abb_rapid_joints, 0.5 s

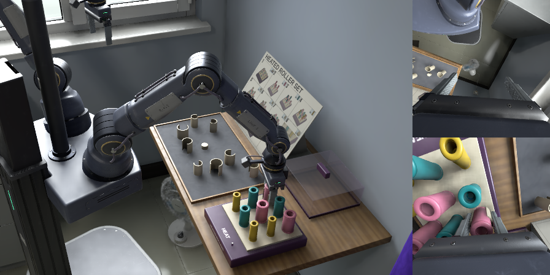R joints 28 39 -17 85 -7 45 -7, 428 -512 69, 0 0 -100, 48 88 0, 44. L joints -32 -15 -16 111 -23 90 19, 282 257 370, 0 0 -100, 0 100 0, 110. Torso joints 531. Base. Camera -458 -1268 1161, 51 62 -60, 78 -62 2
T_ROB_R: MoveAbsJ [27.7,39.0,-17.0,84.7,-6.5,44.6,-6.8], vmax, fine, tool0;
T_ROB_R: g_MoveTo 43.7;
T_ROB_L: MoveAbsJ [-32.4,-15.1,-15.6,110.8,-23.1,90.2,18.8], vmax, fine, tool0;
T_ROB_L: g_MoveTo 110.0;
Set_torso [531.2];
Set_base [0.0,0.0,0.0];

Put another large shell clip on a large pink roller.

T_ROB_R: MoveAbsJ [27.6,39.1,-17.1,84.9,-6.6,44.5,-6.7], vmax, fine, tool0;
T_ROB_R: g_MoveTo 58.7;
T_ROB_L: MoveAbsJ [-32.4,-15.1,-15.5,110.8,-23.1,90.2,18.9], vmax, fine, tool0;
Set_base [0.0,0.2,0.0];
